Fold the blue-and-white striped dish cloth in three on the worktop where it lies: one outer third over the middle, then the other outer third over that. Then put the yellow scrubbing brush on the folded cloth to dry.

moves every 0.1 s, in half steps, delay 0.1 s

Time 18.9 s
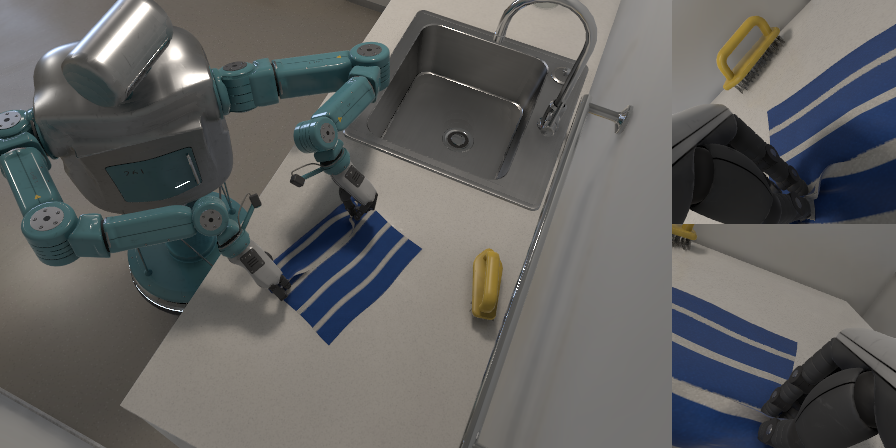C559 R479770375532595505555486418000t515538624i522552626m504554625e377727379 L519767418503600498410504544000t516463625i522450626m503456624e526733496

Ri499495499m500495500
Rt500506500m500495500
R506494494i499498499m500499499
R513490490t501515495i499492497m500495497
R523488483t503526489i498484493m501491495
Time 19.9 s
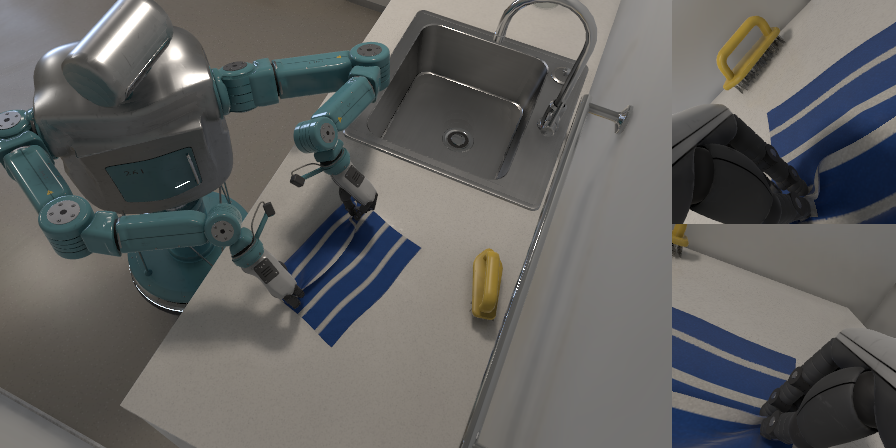C559 R487768369532595505555485418000t515542625i522551626m505549626e383727383 L519767418503600498410504544000t516463625i522450626m503456624e526733496

hold
R499500499
hold
hold
hold
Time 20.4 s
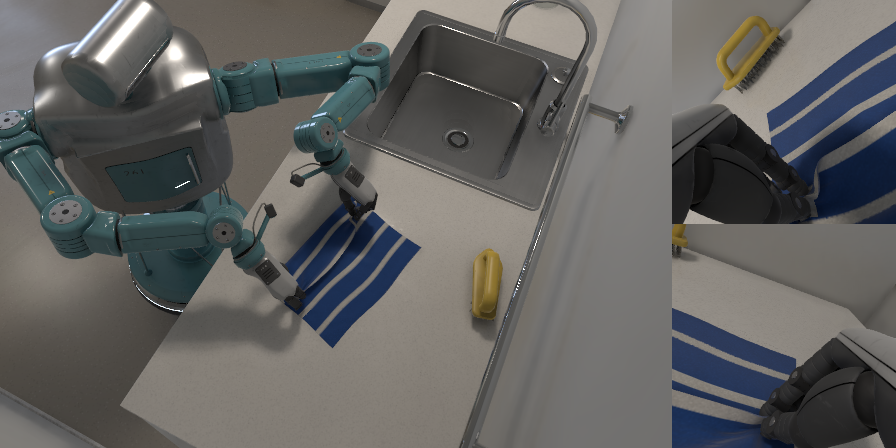C559 R487769368533594505555485418000t515542625i522551626m505549626e384728384 L519767418503600498410504544000t516463625i522450626m503456624e526733496

hold
hold
hold
hold
hold
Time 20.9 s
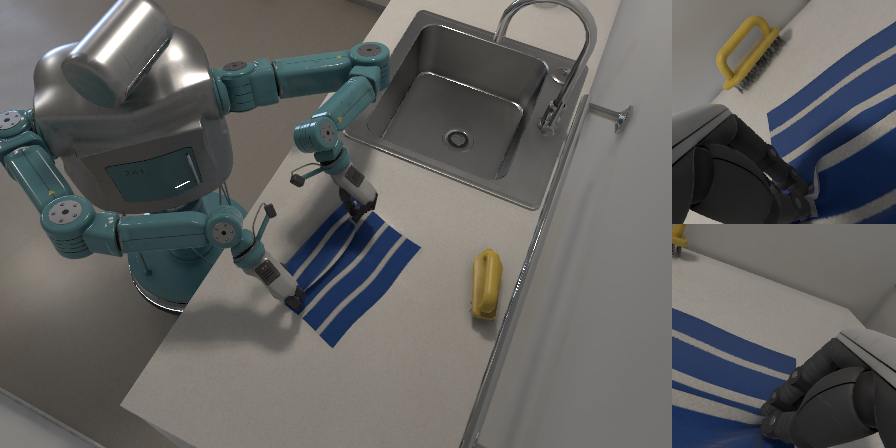C559 R487769368533594505555485418000t515543624i522551626m505549626e384728384 L519767418503600498410504544000t516463625i522450626m503456624e526733496

hold
hold
hold
hold
hold
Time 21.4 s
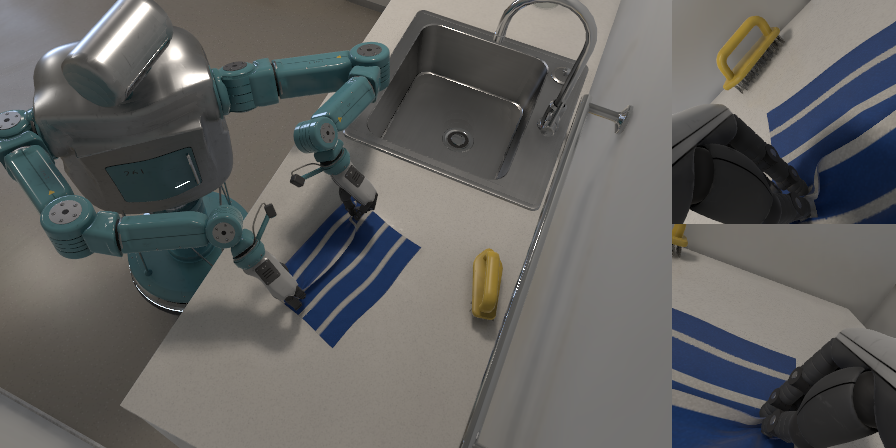C559 R487769368532594505555485418000t516543624i522551626m505550626e384728384 L519767418503600498410504544000t516463625i522450626m503456624e526733496

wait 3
R500498500 L500498500
Re503506497 Le500504497
R500498500e501510493 L500498500e501514496
Re501514490 Le503524492
Re503514489 Le503528492
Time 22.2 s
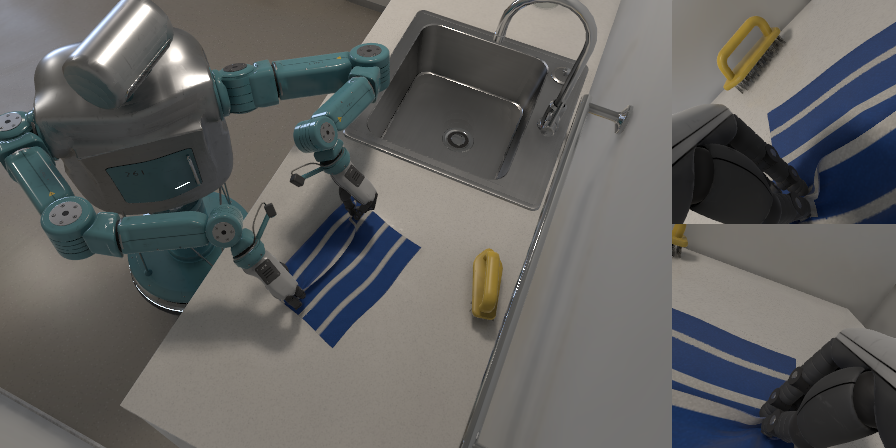C559 R487768368532595504555485418000t516543624i522551626m505550626e384729383 L519767418503600498410504544000t516463625i522450626m503456624e526734495

R500498500e501512490 Le503524492
R500502500e503510492 L501500501e501518493
Re501506496
hold
R501498501
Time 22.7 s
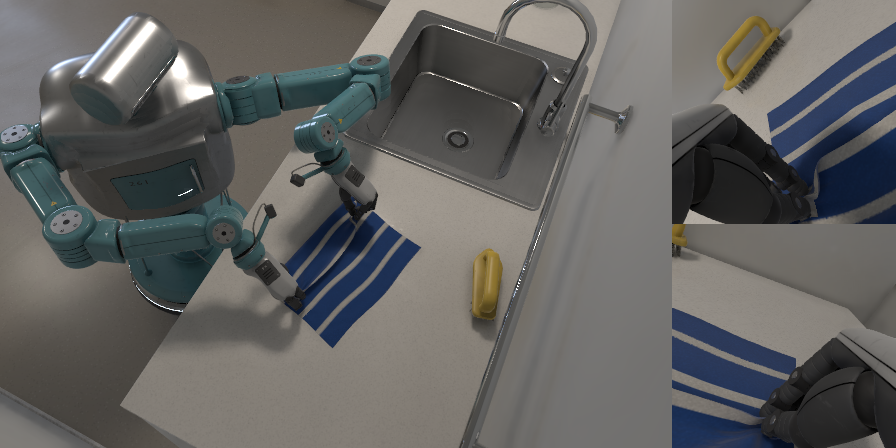C559 R487769368532594505555485418000t516543624i522551626m505550626e384732381 L519767418503600498410504544000t516463625i522450626m503456624e526739494

hold
hold
hold
hold
R497502500t503525488i497482491m500491494 L497504497t503471487i497518492m502505497
R497504500t501508495i499496497m499503498 L497508494t501486494i499504497m500494500
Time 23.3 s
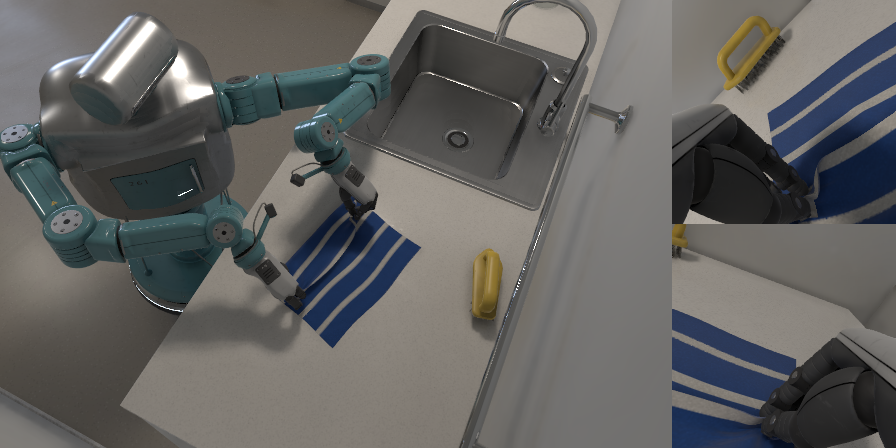C559 R487768368532594504555485418000t516543624i522551626m505550626e384732381 L519767418503600498410504544000t516463625i522450626m503456624e526739494

R497504500501500501500t500487500i500514501m499516499 L497510494t500507499i499485501m500479502
R497504503t500479501i500517501m499520500 L499508496t499515499i500483500m500476502
R497502503504500501500t500475501i498518500m499518500 L499506496501500501500t500519500i499479500m501480501
R496502501506500500500t500485501i499512499m500511500 L499506496t500513501i500485499m501488500
R497502500507500499500t500494500i499505499m500504500 L501506496t500505500i500493499m500495499
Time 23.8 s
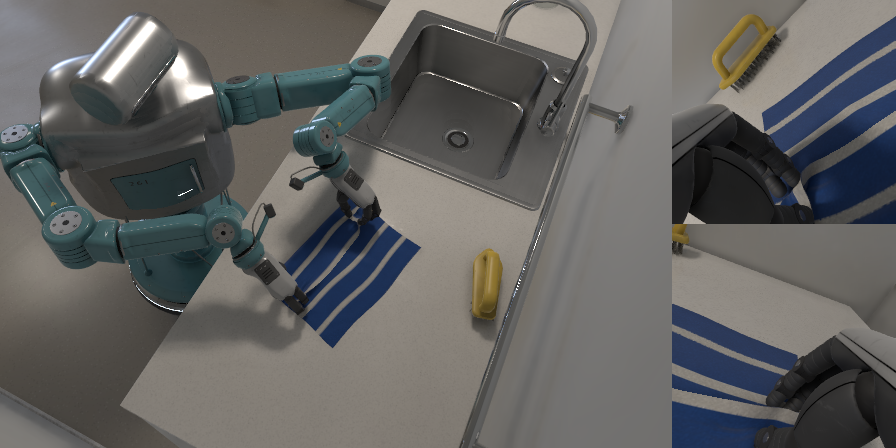C559 R486769369532595506555487418025t516527624i522567627m504568626e384732381 L518769417503600499410503544025t515474624i521435626m504433626e527739492

R500504497506498497500 L504504496
R503502489506498494500t500501500 L510504496501500501500t500499500
R506502480507498490500 L518504496
R509500469510498484500 L531502494
R513502462513498482500 L541500496
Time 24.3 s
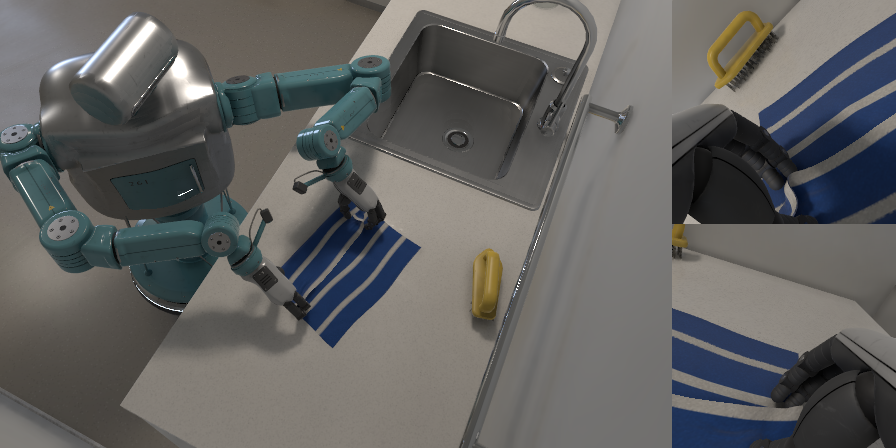C559 R487770367536593512556489418036t515521624i521572626m504572626e382734379 L520770416502600500410502544036t515479624i521428625m504428625e527739492

R516502456511498480500 L545500497
R516500456510498479500 L545498500
R511494460507498479500e493516493 L541492499
R509486466507498482500e492502494 L535484499
R507470476507498484500e494492497 L525468500
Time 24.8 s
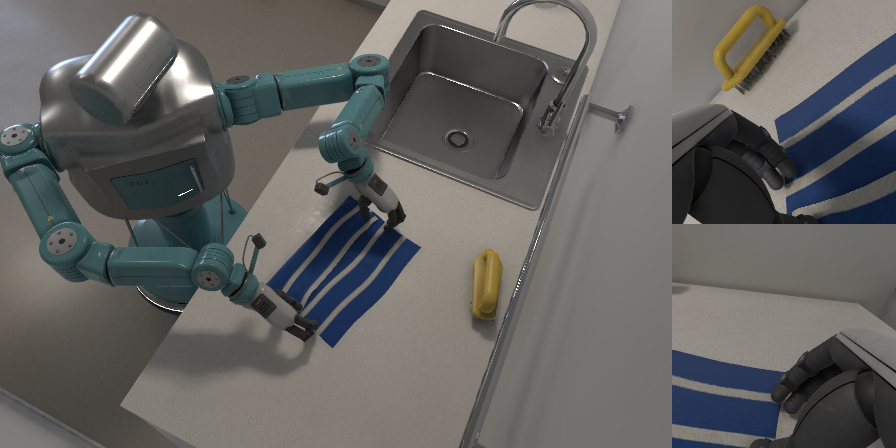C559 R491769357551583521556487418035t515522625i521572626m504572626e380740377 L532770415501600500410501544035t515478625i521428625m504428625e526741495

R507456484506500486500e497484500 L518454499497496500500
R514464492504506487500e507484507 L518450482487484501500
R523486494503512492500 L524458465476470504500
R534500494503518494500 L531474452467458504500
R537500494501520493500 L533488448463454500500
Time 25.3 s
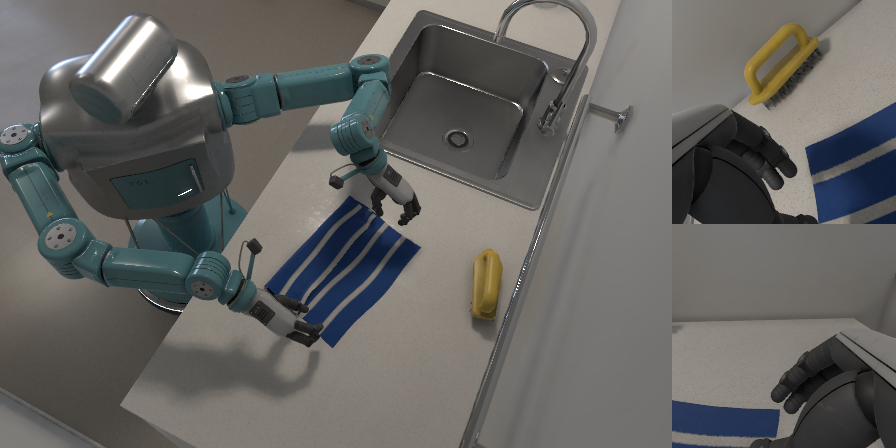C559 R495762353561576523551485416035t515522625i521572626m504572626e382738378 L538759411500600491406503533035t515478625i521428625m504428625e527738492

R534498497501520493500 L528502452466458497500
R530498496501518493500 L523514458470464496500
R524500496501514496500 L518520467479472496500
R517500497500508497500 L513520476484480496500
R507500499500504497500 L507512487490488499500
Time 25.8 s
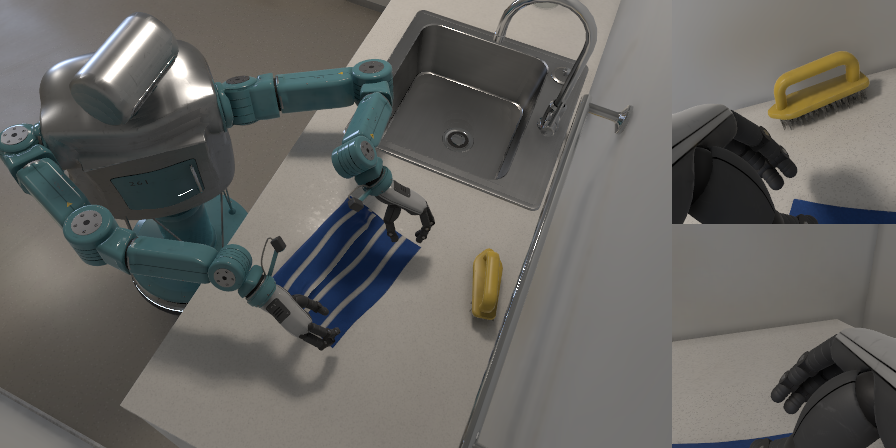C559 R503761351568572514536484408035t515522625i521572626m504572626e391738386 L545760399510593466400509497035t515478625i521428625m504428625e527735484

L501504496496496499500
hold
hold
hold
R501516499 L500516500
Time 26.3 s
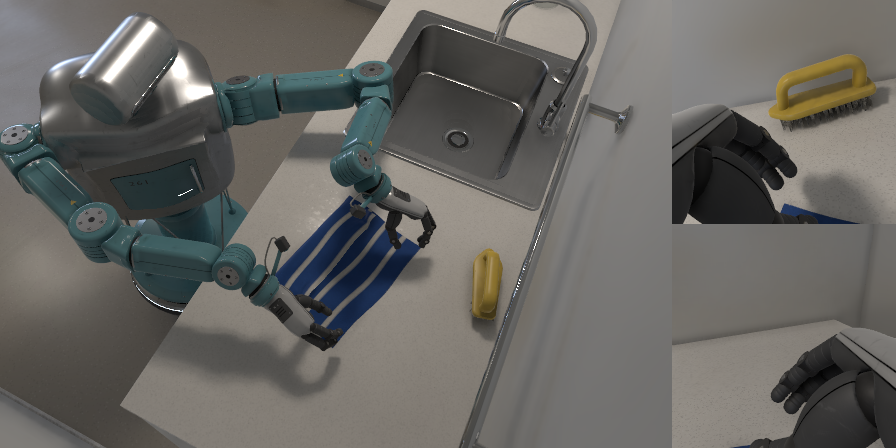C559 R504761351569571513534484408035t515522625i521572626m504572626e392738387 L546761397513592462401510491035t515478625i521428625m504428625e527735483

R501532499 L500532500
R503540500 L500542500
R500540500 L500538500
R500532500 L500532500
R500524500 L500524500
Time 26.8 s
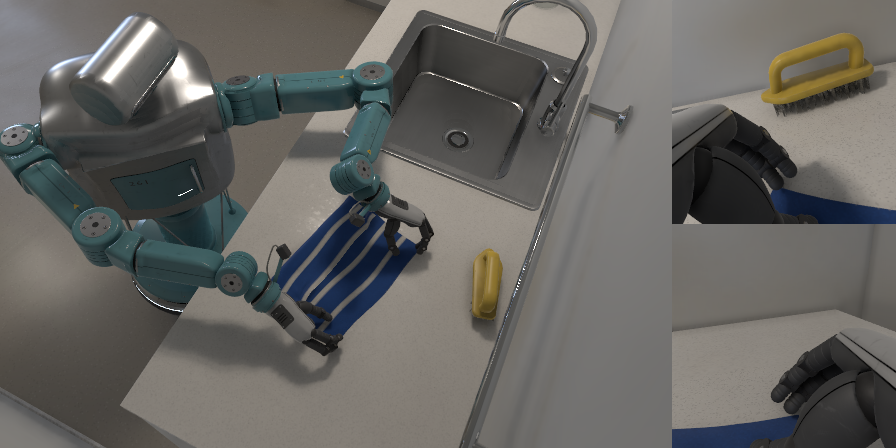C559 R504770351569571513535483408035t515522625i521572626m504572626e392742387 L546769397513592462401510491035t515478625i521428625m504428625e527737484

R500514500 L500514500
Rt498499500
Rt497498500
Lt498502500
Rt496497500m499499500
R503510500t497503500i500494500m499495500 L501510499501498499500t498497500i500504500m500504500
R500510503497500500500t498503500 L499510499
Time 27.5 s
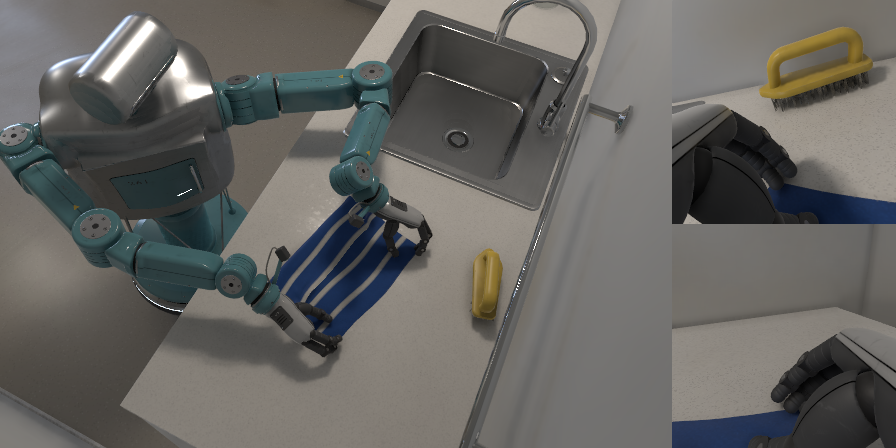C559 R504771351570570513534483408034t517523624i521572626m505573625e392743386 L546771397512591462401510491034t516477624i521428625m504428625e527738485

R500510506494500500500i500494500 L497510497501500496500t499497500m500504500
R499510507494500500500t498504500i500494500m500493499 L496510499503500494500t499497500i500504500m500504500
R500510508494500500500i500494500m500493499 L496510499503500494500t499497500m500504500
R499510507493500499500t498503500i500494499m500493499 L494508497503500494500i500504500m500504500
R499510507490500499500t497502500i500494499m500494499 L494508497501500493500t499498500i500504500m500504500
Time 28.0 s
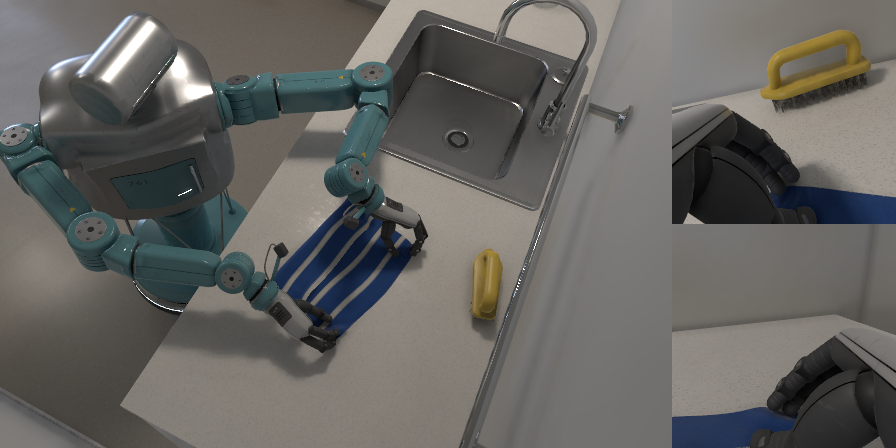C559 R504771353571570509534478409021t518529624i521562626m505569626e390743384 L544771397516591462401513491022t516471624i521434625m504434625e527738484

R499510507490502499500t497502501i500494500m500494500 L494508497501500493500m500504500
R500510508492502497500 L494508497501500493500t499499501i500504500m500504500
R500508508t497501501i500496501m499494500 L494508497t499499501i500504500m500504500
R500508506t497503500i500494500m499494499 L493508499t499499501i500504500m500504500
R500508506t497503500i500494499m499493499 L496508499t499499501i500504500m500505500
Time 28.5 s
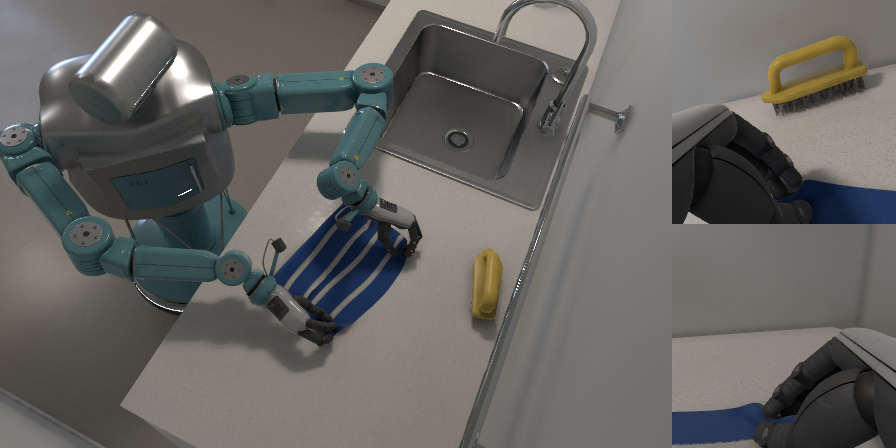C559 R503771354573568504533470410010t518535624i521555626m504565627e388744382 L543771396521590462402518491011t516466624i521440625m504440625e527737483

R500510506t498504500i500492498m500492498 L496508499t499498501i500504500
Rt499504500 Lt499497500i500504500m500505500
R499502501t499504500m500491498 L499502501t499496500i500504500m500505500
R496488499t499505500 L499488507t499496500i500505500m500506500
R494482497t499505500m500492499 L500482508t500496500i500505500m500506499
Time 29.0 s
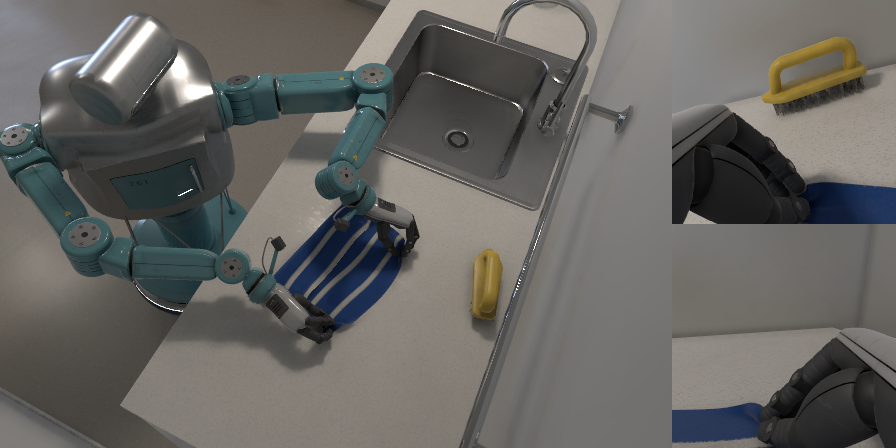C559 R502770355573569504533470410002t515538625i521549625m504560626e387744382 L542770397521590463402519491003t515462624i521445625m504444626e527737482

R496484499t500507499m500494499 L500484506t500496500i500505500m500506500
Rt500507499m500495500 Lt500495500i500505499m500506500
Rt500508499i500497499m500495500 Lt500495500i500505499m500505500
Rm500495500 Lt500493500m500505499
Ri500498500m500494500 Li499501500m500503499
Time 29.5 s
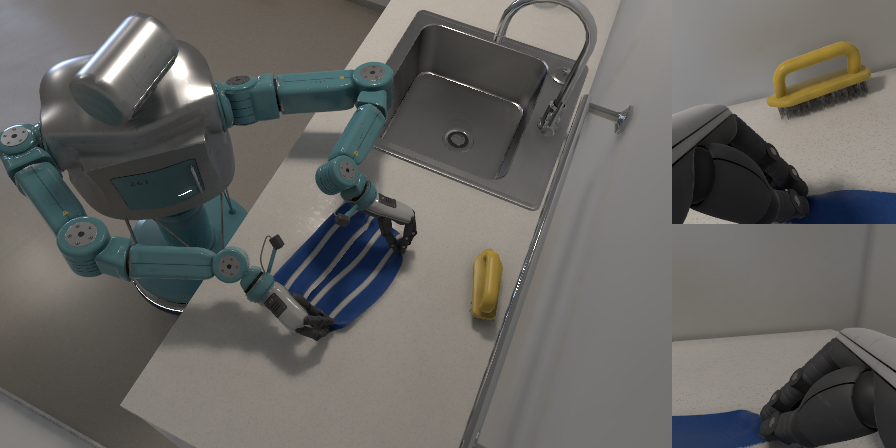C559 R502768354572569504533471410000t515541626i521550626m504552626e386742381 L542768398520591463402518491000t515461626i522450625m504449627e527737483

R497496500499494504500t501514496i499491497m500494498 L497496503503508500500t501485494i498509497m500508496
R489482506497482511500t502525490i498484493m501491495 L489482511508530503500t503472489i497518492m501512494
R479470513494468520500t504535484i497478489m501488492e477472486 L477470523516554504500t504465484i497522489m502514492
R469464525493456527500e473470484 L463466534520574503500
R462468535490448530500t505535484m502488493 L450472541524586501500
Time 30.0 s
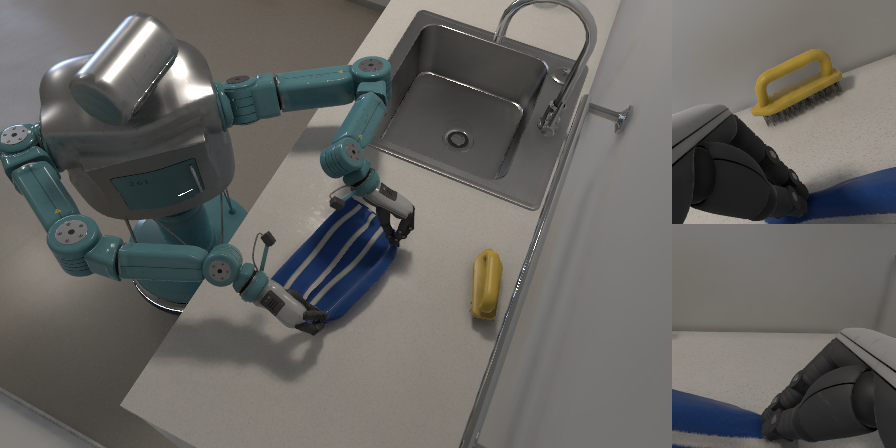C559 R498764357563576513550473418000t513542626i520548625m502550626e384738379 L538764401509594466403516519000t513458626i521453624m502450627e527738490

R455476542486444531500 L441482548525590497500
R448490547483444531500 L435494554524592493500
R446506551480444528500 L436508558524592490500i497519490
R449520548476444527500 L439522555523592486500
R455532542475444525500 L446532548518590482500
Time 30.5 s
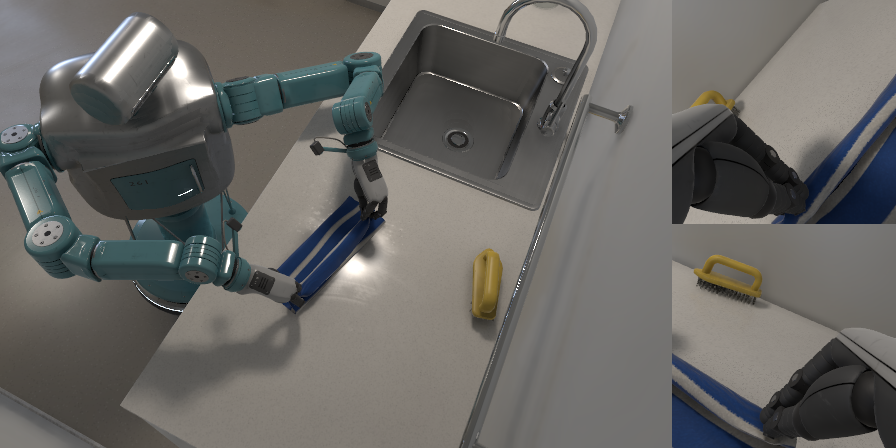C559 R485762369531592524588482456000t513544625i521548625m501550626e377733376 L522762415495599488450508586000t514457625i521452625m501451627e523748506

R465534532479452521500 L456534535513574484500
R480522517489474511500 L477522520508540492500
R493510504
L500502500
L500500500501500501500
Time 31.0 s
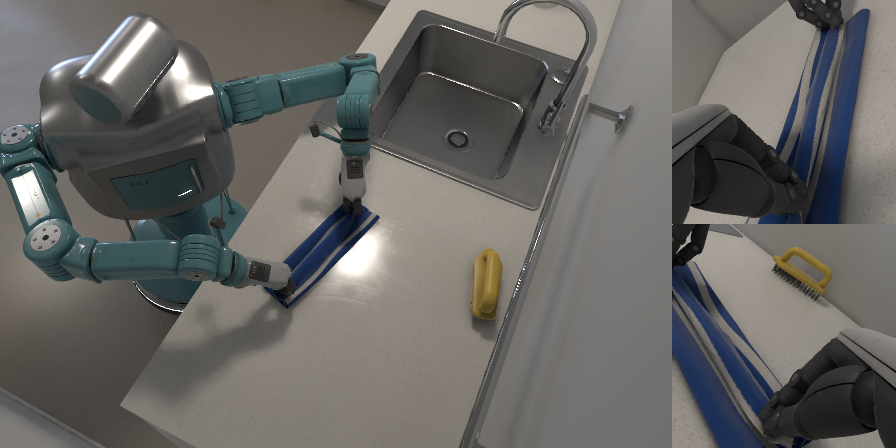C559 R478767375515597519598488483000t513544625i521549625m501550626e376735375 L515767422501600496491504599000t514456625i522452625m501451627e521753511

hold
hold
R506494494500506500500 L506494497
R511488489500512500500 L511488492
R514490486500512500500 L514490489
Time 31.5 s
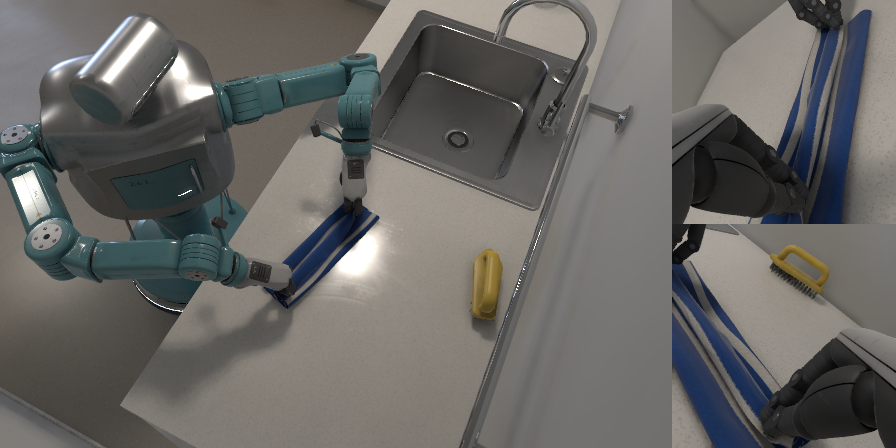C559 R479766374515597518597488480000t513544625i521549625m501550626e377734375 L515766421500600497491503600000t514456625i522452625m501451627e521753510

R514498486 L514500489
R511508489t505532485 L510508493
R504512496 L504512499
R500510500 L500510500
L500504500
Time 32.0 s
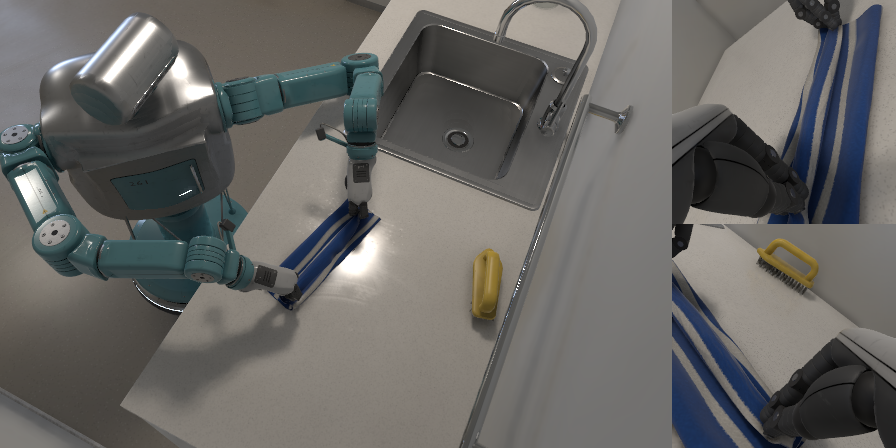C559 R482767372516597518596489476000t513544625i521549625m501550626e380734377 L517767419500600497491503600000t514456625i522452625m501451627e522751509

hold
hold
R500502500 L501502501t505469486
R500504500t504523490i498487494m503493496 L501506501t504478491i498513494m503507495
R500506503499500501500t502499498i500506500m502508499 L501506501t502500497i500494500m502493498
R500506503t502483500i501518501m502517500 L501506501t502517500i501483501m502483499
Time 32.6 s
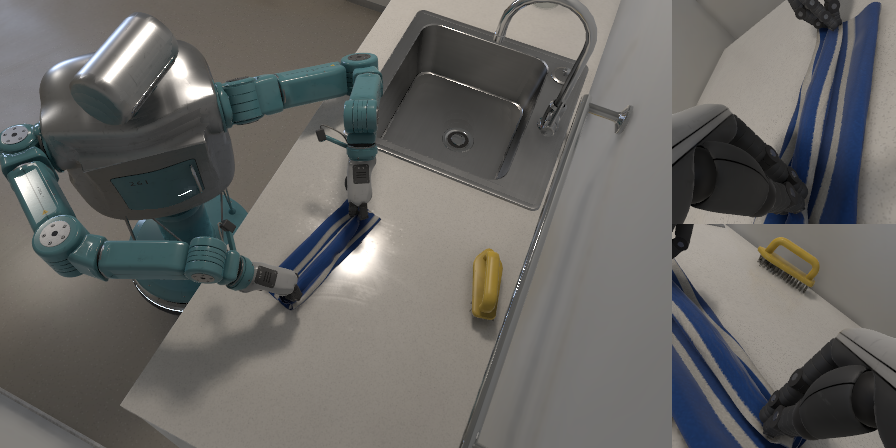C559 R482768372516597518596489476000t514545625i523549625m502551626e380735377 L518768419500600497491503600000t514455625i520449626m502450627e521752509

R500504503500500503500t500477500i499516500m501517500 L500506500t501519500i501482500m501482500
R503506503501500504500t501479500i499517500m501515500 L501506499t501523500i500485500m501486499
R503506503501500504500t500488500m501509500 L500506500503500500500t500513500i500490500m501491500
R497506503501500504500m500504500 L500506503t500506500
R489504503 L499504510e496500513
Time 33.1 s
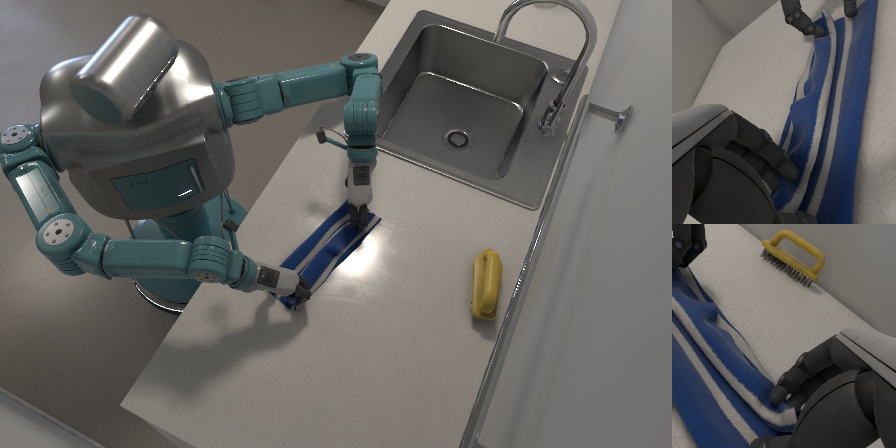C559 R482769372512598518597492476034t515522625i521571626m504572625e381735378 L518769420501600498491502600035t515478624i521429626m504429625e521752510

R480502503500500503500 L497502520
R469500503 L496500533
R460500500501500501500 L494500540
R455500500 L493500544
R455500500e452490477 L491500545
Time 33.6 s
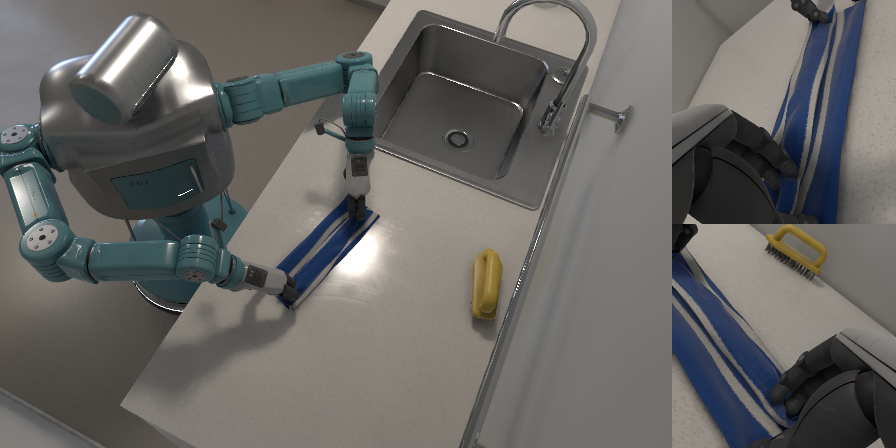C559 R474770373511598518597493476036t515521625i521571626m504572626e375734374 L517770427501600498491502600036t516478625i522428626m504428626e518755514

R458494500 L493494541
R466484500 L494484534
R504502499 L501502499500500500500
hold
hold
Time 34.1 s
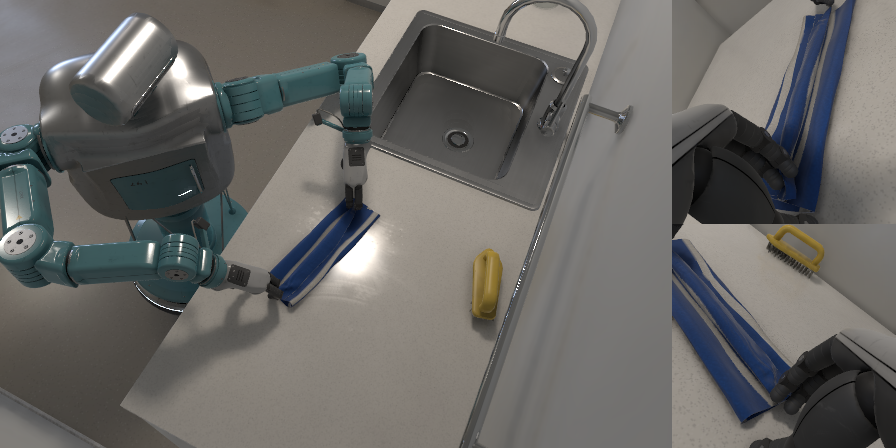C559 R469769373511598519597494476036t515521625i521571626m504572626e367732371 L516769432501600497491503600036t516478625i522428626m504428626e516759518

L501500501
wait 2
Le499492504
hold
L500500500e497484511
R499500501 Le497486508
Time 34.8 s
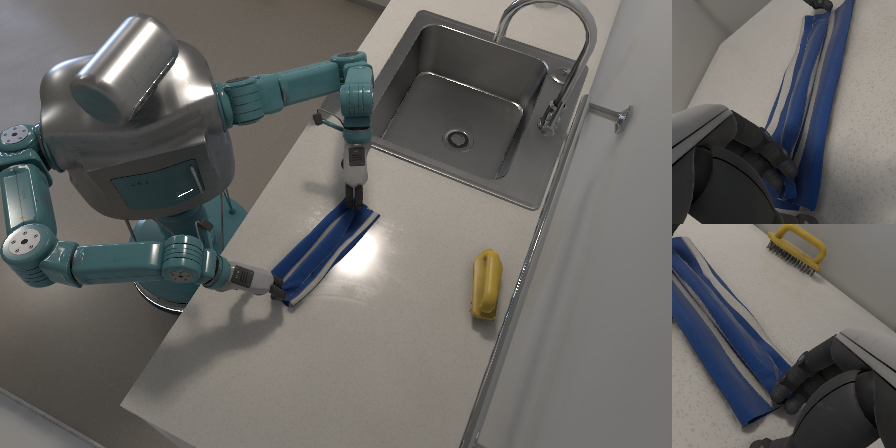C559 R469769373511598519597494476036t515521625i521571626m504572626e368733371 L516769432501600498491503600036t516478625i522428626m504428626e515759519

hold
hold
hold
hold
R500490500e500500503 L500490503e503510492
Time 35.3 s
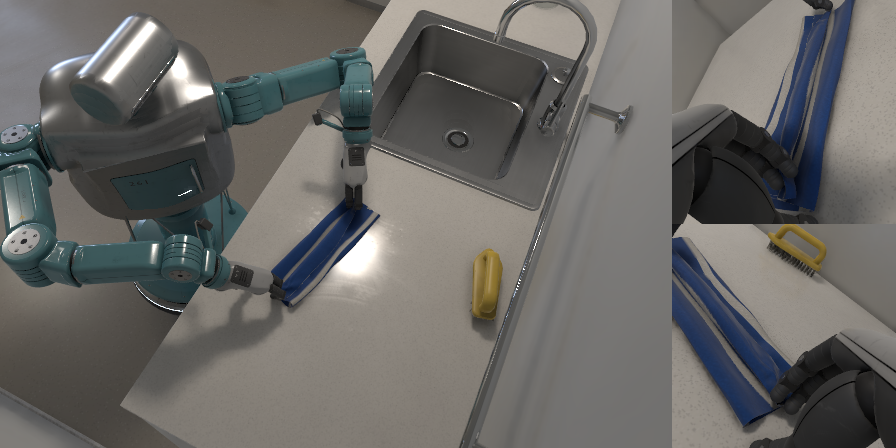C559 R469769373511598519597494476036t515521625i521571626m504572626e368733371 L516769432501600498491503600036t516478625i522428626m504428626e515757520

R500472503499500499500e501494510 L500474503e507514479
R500456503e503484517 L499458501499500499500e507504473
R499454501e504476518 L499456501e507490476
R499466499e506480517 L500464500e506490477
R501486496e506494511 L501482496501500501500e503502475
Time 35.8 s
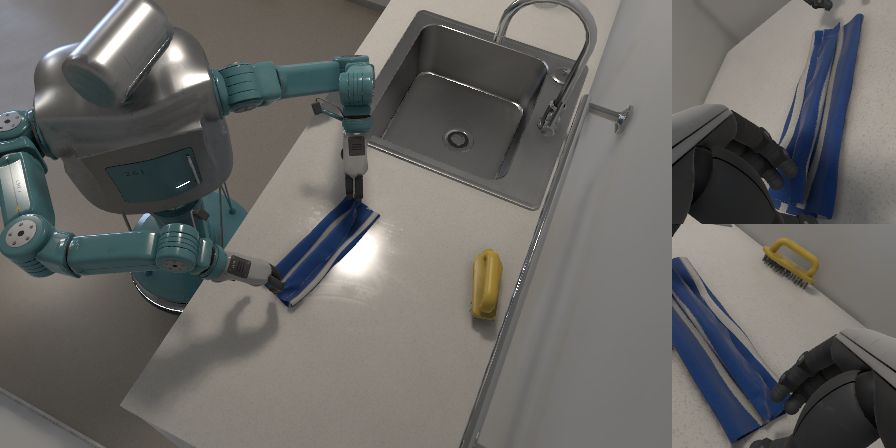C559 R469760373512598518597493476036t515521625i521571626m504572626e368729374 L516761433502600497491503600036t516478625i522428626m504428626e516757515

Re506502506 Le501512479
R501502499501500501500
L501500499
R500498500
hold
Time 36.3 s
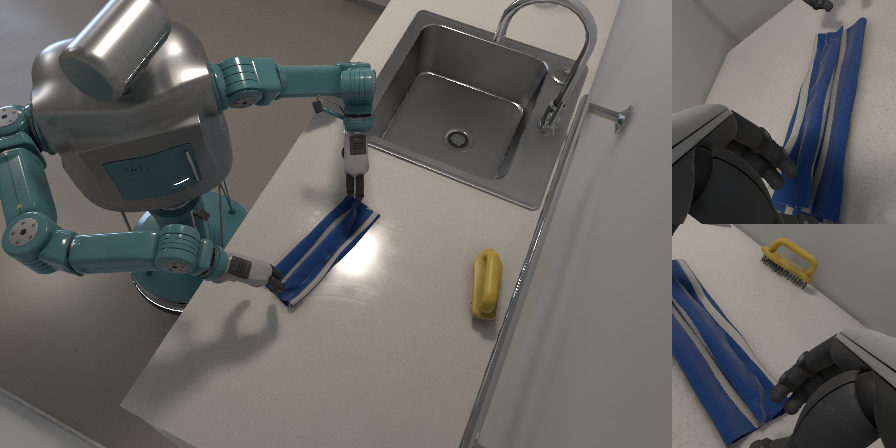C559 R469759373511598519597494476036t515521625i521571626m504572626e370729376 L516759432501600497491503600036t516478625i522428626m504428626e517759511

hold
Le500486511
Le500474520
Le499470524
Le497470523
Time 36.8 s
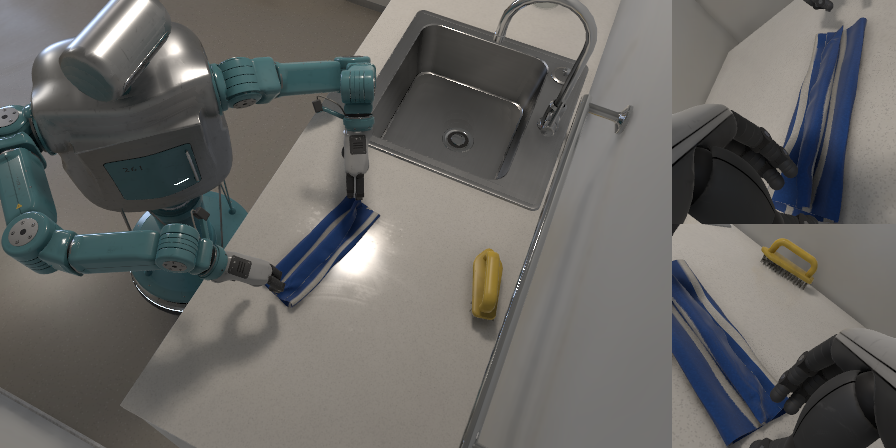C559 R469759373511598519597494476036t515521625i521571626m504572626e370729376 L516759432501600497491503600036t516478625i522428626m504428626e517756514

Le497470520
Le497472520
Le497472517
Le497476514
Le496472516
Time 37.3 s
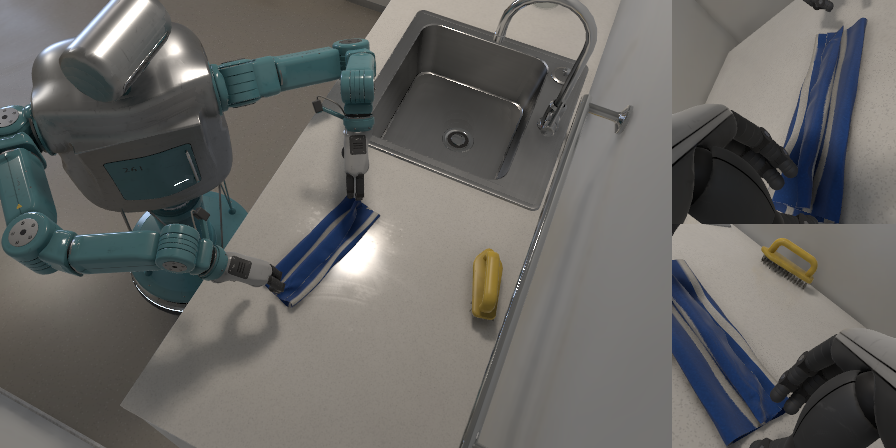C559 R469760373511598519597494476036t515521625i521571626m504572626e370729376 L516759432501600497491503600036t516478625i522428626m504428626e516749519

Le496474516
Le496472516
hold
Le500486506
hold
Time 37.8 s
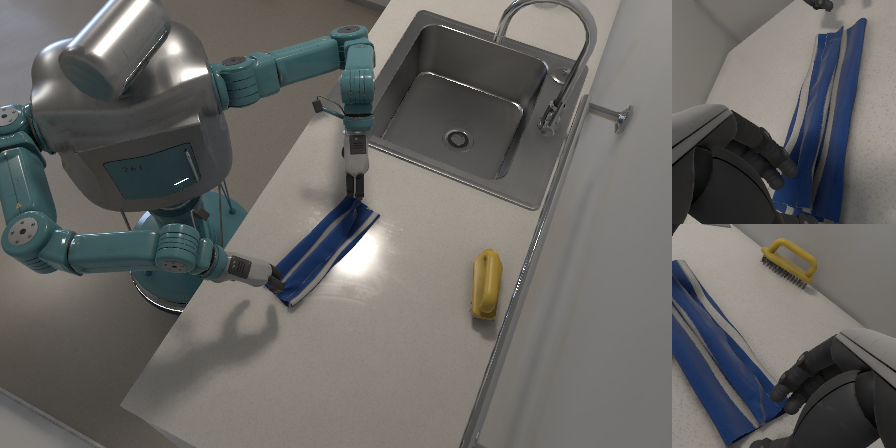C559 R469759373511598519597494476036t515521625i521571626m504572626e369729376 L516759432501600497491503600036t516478625i522428626m504428626e515742523

hold
L500500500
hold
hold
R511500503506508500500 L500500486506500503500
R527500507514520500500e523482511 L503500466511502508500
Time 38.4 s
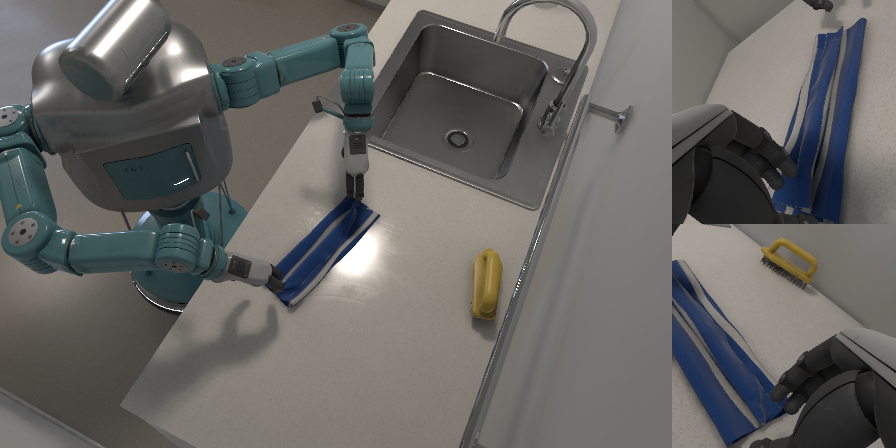C559 R469759373511598519597494475036t515521625i521571626m504572626e370729376 L516759432501600497491503600036t516478625i522428626m504428626e515741523

R541504510521530501500e531470520 L506502452517502514500e535476431
R547504510525536500500e535470524 L506504443520500517500e535472419
R548504511527538499500 L506504441521500516500
R548506511528538497500 L506506441520500514500
R542516511524534496500 L504516448518498513500
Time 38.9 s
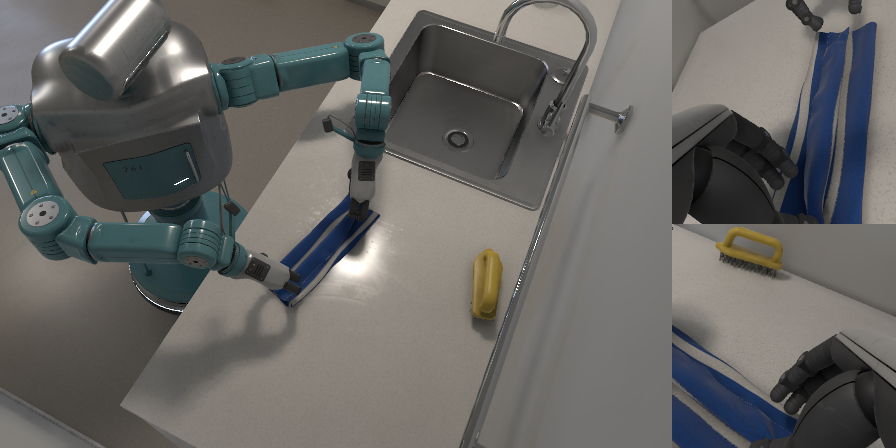C559 R481760376519592535585502448036t515521625i521571626m504572626e377724381 L516760419488598514493485599036t516478625i522428626m504428626e523734506

R534526509518528496500 L501526456514498511500
R520534506510518496500 L501534473508500506500
R507538504 L500538492
R493528510 L492526506
R482512516500500500500e477510483 L483512514
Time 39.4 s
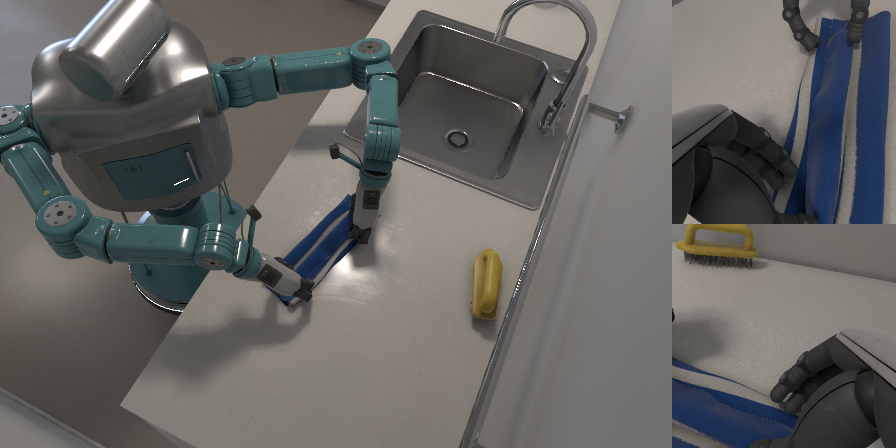C559 R487767378528587541575507434036t515521625i521571626m504572626e382727384 L517767412481595524494475597036t516478625i522428626m504428626e526729494

R473502521e470502479 L476502521
R469500525 L472500525
R466498528 L469498528
R463500531 L467498530
R462500532 L465500530
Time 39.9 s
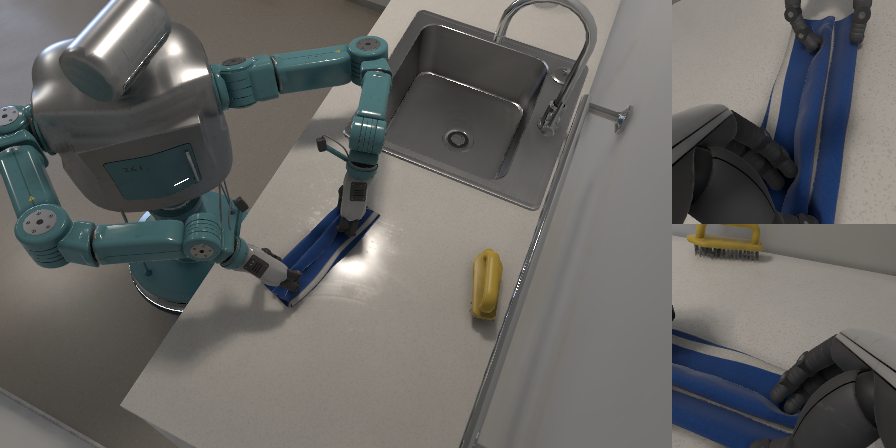C559 R479768385529587541575506434036t515521625i521571626m504572626e374727378 L510768418482596523494476597036t516478625i522428626m504428626e525732500

R465500532 L465500530
R463500531 L465500530
R463500531 L466500531
R467494527 L470494527501500501500
R476486521 L477486520
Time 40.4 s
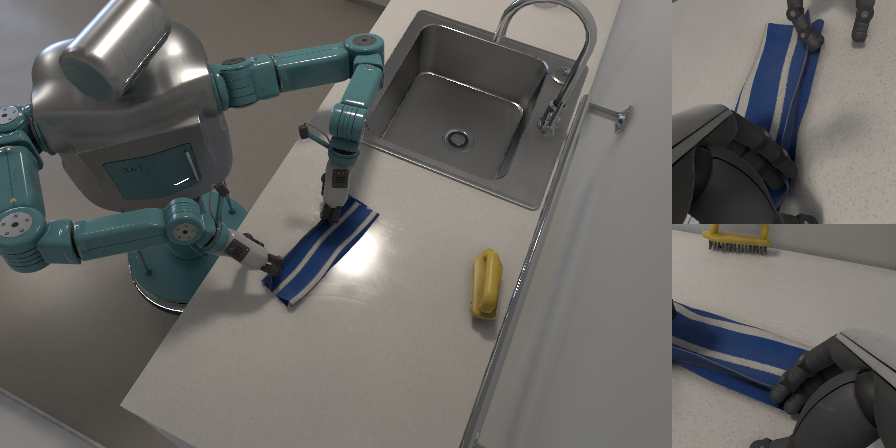C559 R469768393529587541575506434036t515521625i521571626m504572626e366724375 L500768426482596523493476597036t516478625i522428626m504428626e523735506

R487468513 L486468511
R493450507 L493450507
R497456503 L497458503
R499480501 L497480500
hold
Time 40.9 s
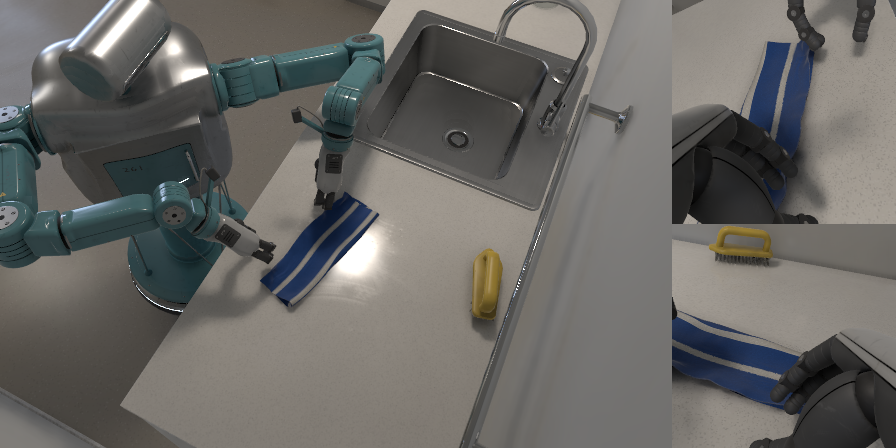C559 R467759396529587541575506434036t515521625i521571626m504572626e363719374 L497759428481595523494475597036t516478625i522428626m504428626e523734506

hold
hold
R472484489497504503500 L530480484497488503500t500502500i500498500m500498500
R442466476492508506500 L562458466494474506500t500505500i500495500m500495500
R418450466487514507500 L583444451492464508500
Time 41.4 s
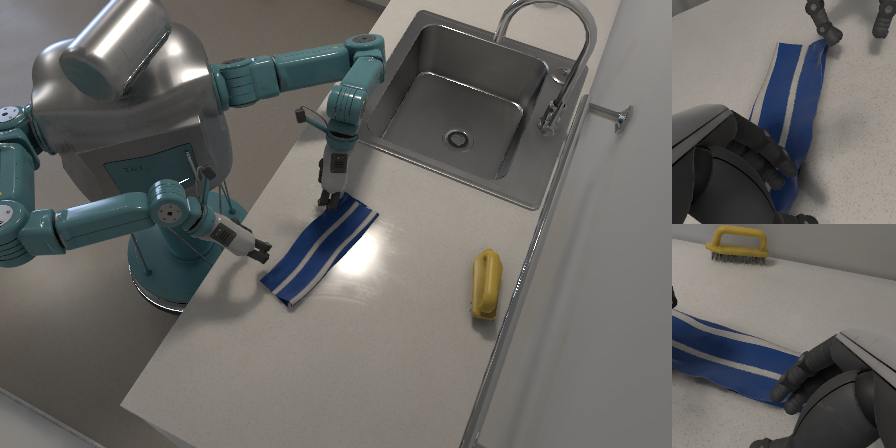C559 R463757394528588539574507433036t515521625i521571626m504572626e361718374 L502756426478595521488476596037t515479625i522427626m504427626e523733505

R404446463486516508500e417446499 L596440444489458508500
R397448459486516511500e412448506 L606444439487454507500
R394452459486516514500e414454510 L609450439487452507500
R394454459486518514500e417464513 L612462436486450506500
R393458457486518514500e418470517 L615474434484448504500
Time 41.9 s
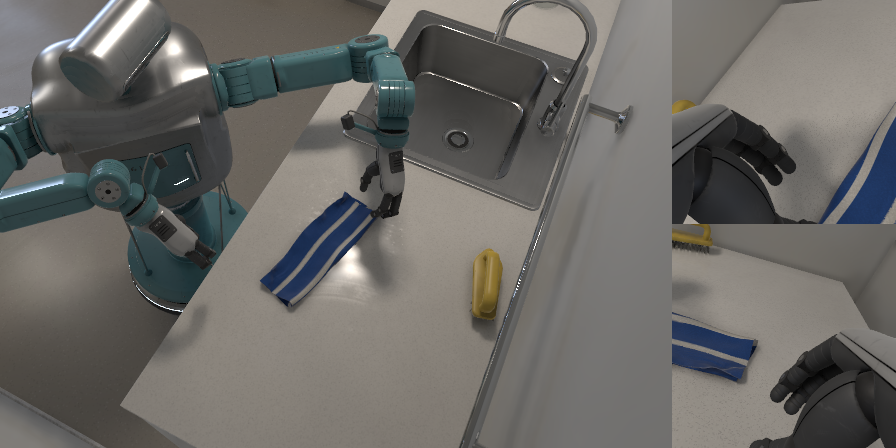C559 R434743382524595522561503421036t515521625i521571626m504572626e335703375 L530741408466594497449484585045t515483625i522423626m504423626e525725494

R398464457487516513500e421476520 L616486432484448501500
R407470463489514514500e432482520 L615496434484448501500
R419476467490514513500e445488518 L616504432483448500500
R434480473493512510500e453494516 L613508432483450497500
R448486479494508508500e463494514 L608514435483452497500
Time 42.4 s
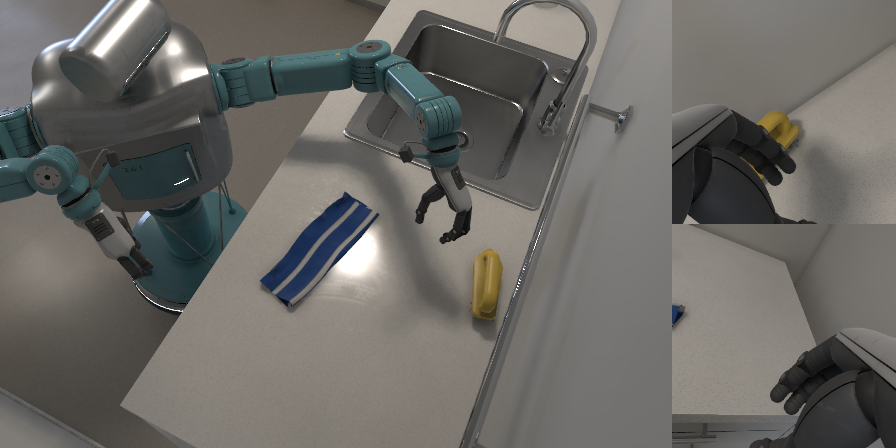C559 R412736373518598510550500414036t515521625i521571626m504572626e320700379 L558739391470591472419491558045t515483625i522423626m504423626e525720483

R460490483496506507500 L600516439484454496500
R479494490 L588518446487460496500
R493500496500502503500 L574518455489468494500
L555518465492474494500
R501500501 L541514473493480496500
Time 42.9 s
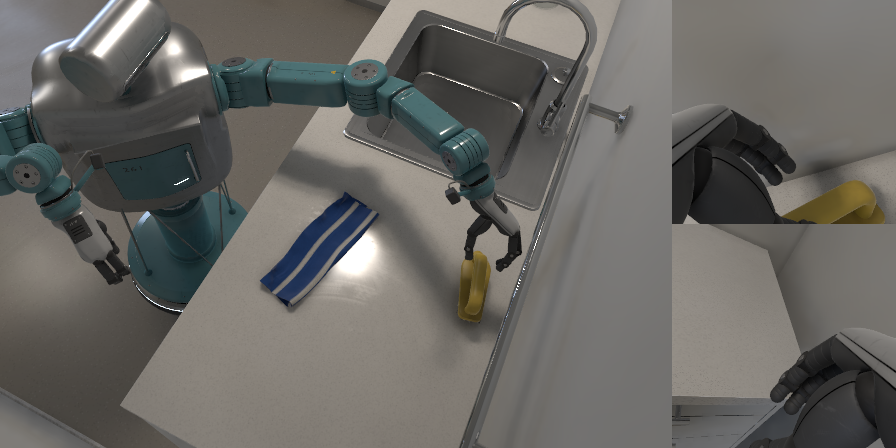C559 R405734370514599507547500412036t515521625i521571626m504572626e314699381 L581743377485587454404498527045t515483625i522423626m504423626e522717465

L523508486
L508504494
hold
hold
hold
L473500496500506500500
